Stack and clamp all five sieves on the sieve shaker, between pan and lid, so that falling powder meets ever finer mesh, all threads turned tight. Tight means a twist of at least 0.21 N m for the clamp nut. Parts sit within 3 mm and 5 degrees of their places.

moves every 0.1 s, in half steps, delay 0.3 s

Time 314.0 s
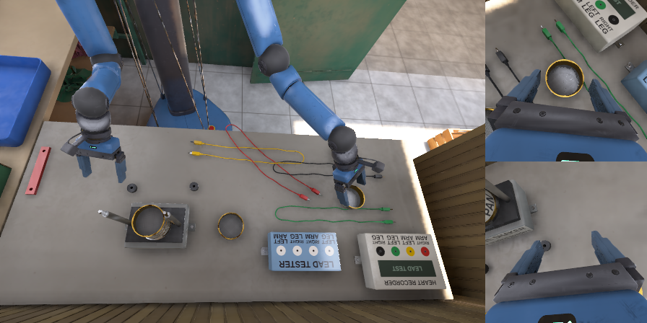C567 R412677308492581442401500514094e397667411 L613685302547574453429500429094e538637395

L503504497
hold
L499498501500500500460
L499500501500500500460
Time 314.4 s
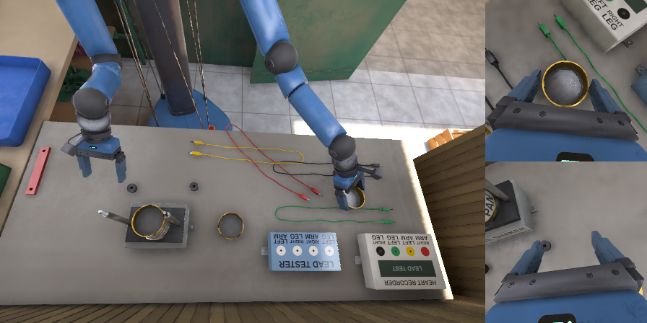C567 R412678308492581442401500514094e397667411 L615690299547574453429500429094e541630390

L500500500500500500460
hold
L500500500500500500460
L499500501500500500490
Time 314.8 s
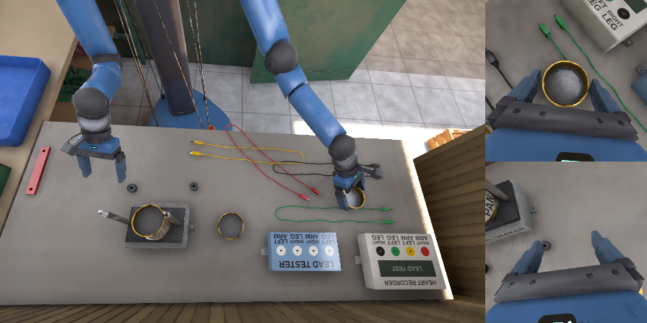C567 R412678308492581442401500514094e397667411 L615690299547574452429500429094e541630390

L499500501500500500490
L500500500500500500490
hold
hold
